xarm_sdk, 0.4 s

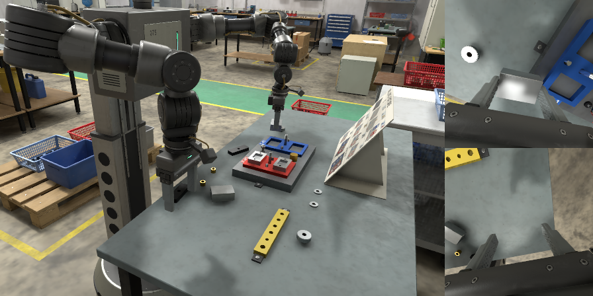R 460 -430 1001, 0 0 -100, -4 -100 0, 80. L 475 301 936, 0 0 -100, 23 -97 0, 69. Base. Camera 797 -948 1422, -37 82 -44, 90 43 3
right.set_servo_cartesian([459.9, -430.1, 1001.0, 179.7, 0.0, -2.3])
right.set_gripper_position(621)
left.set_servo_cartesian([475.5, 300.6, 936.4, -179.8, 0.0, 13.2])
left.set_gripper_position(536)
base.move(0.0, 0.0, 0.0)

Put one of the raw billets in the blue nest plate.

right.set_servo_cartesian([459.3, -430.2, 1001.3, 179.7, 0.0, -2.3])
left.set_servo_cartesian([494.8, 218.4, 941.4, -179.9, 0.1, 1.2])
left.set_gripper_position(460)
